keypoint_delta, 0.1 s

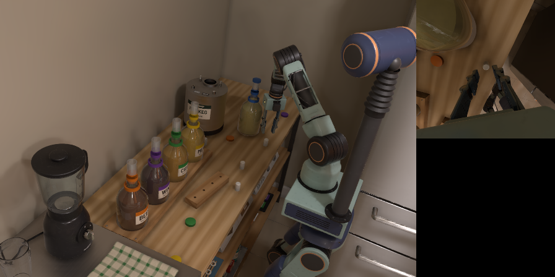R 400 1121 1769, -1 100 0, 99 1 17, 40. Base. Camera 1219, 5 56 82, 100 -9 0

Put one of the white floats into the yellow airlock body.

R501512500 B500500500
